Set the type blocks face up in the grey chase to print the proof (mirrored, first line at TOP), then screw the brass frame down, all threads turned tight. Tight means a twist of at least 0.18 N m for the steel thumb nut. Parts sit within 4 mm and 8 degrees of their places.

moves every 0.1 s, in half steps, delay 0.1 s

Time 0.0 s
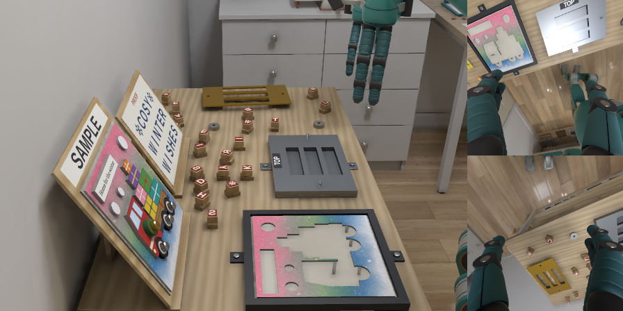C529 R573605550500600500464500407126t500425646i512574647m488574647e608558615 L557579455501600500536499593126t500575645i512426647m488426647e600555406

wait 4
L498500500
L498500502
L498500502498500500500
L498500502
L498500502498502500500e494504501
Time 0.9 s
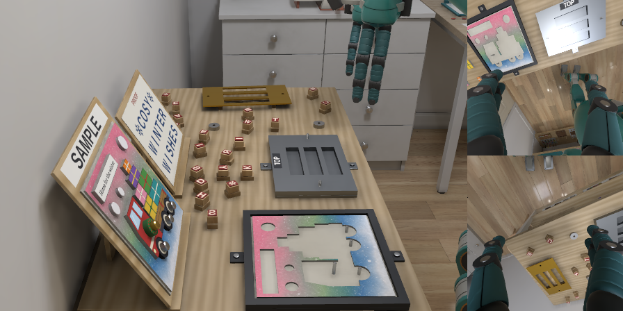C529 R573605550500600500464500407126t500425646i512574647m488574647e608558615 L556579456501600499536500593126t500575645i512426647m488426647e601553406

L498500502
L496498503
L496500503498500500500e498496502
L498500502498500502500
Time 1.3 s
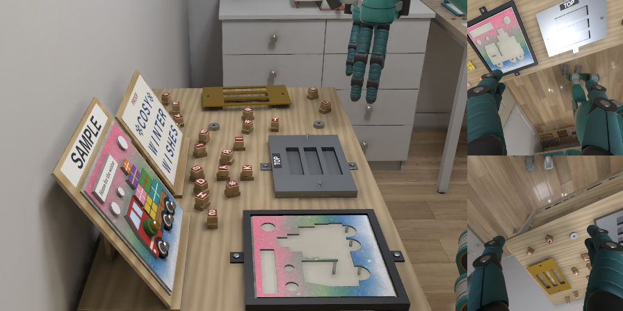C529 R573605550500600500464500407126t500425646i512574647m488574647e608558615 L556580456501600498537501593126t500575645i512426647m488426647e600553407

L498498502498500502500
L498498500e502490502
L498498500498500500500e500494502
L496498501e500494502
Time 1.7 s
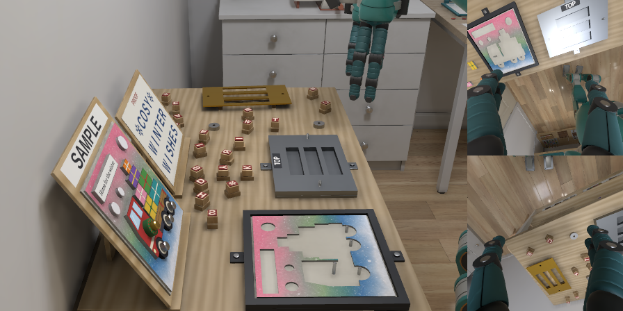C529 R573604550500600500464500407126t500425646i512574647m488574647e608558615 L555579457500600497537503593126t500575645i512426647m488426647e600552407

L498498498
L500496498
L500500498498498500500
L500498498
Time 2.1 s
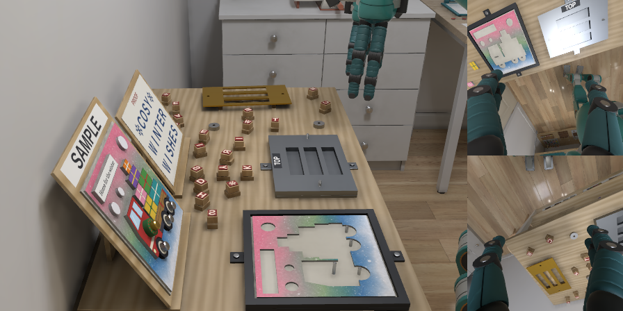C529 R573605550500600500464500407126t500425646i512574647m488574647e608558615 L555579456499600496537504593126t500575645i512426647m488426647e599552407

L500498498
L501498496
L501500496502498502500e513486494
Le511492494
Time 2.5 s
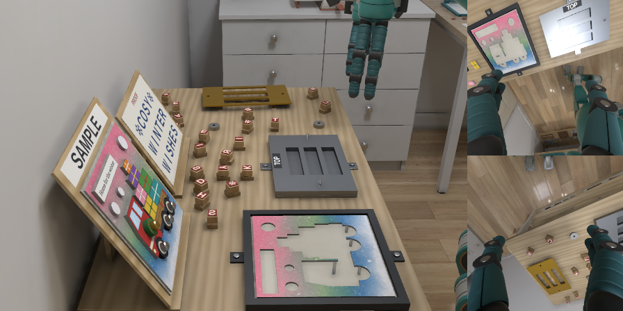C529 R573605550500600500464500407126t500425646i512574647m488574647e608558615 L555578456499600496537504593126t500575645i512426647m488426647e601550407

L502500498
L503502495502500500500
L504502497502500498500
L502502498502500498500e499504496
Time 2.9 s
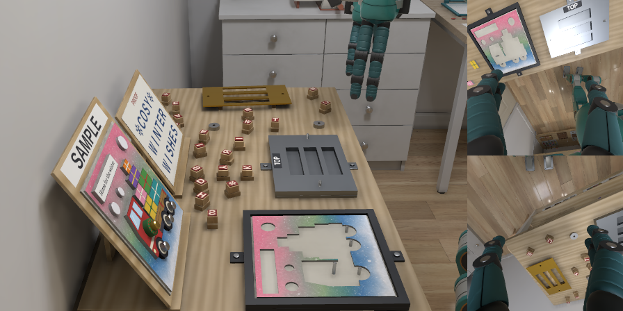C529 R573605550500600500464500407126t500425646i512574647m488574647e608558615 L555578455499600497536503593126t500575645i512426647m488426647e603550406

L502502500e499506496
L502502500504500499500e501504496
L504502499e503504495
L504502499
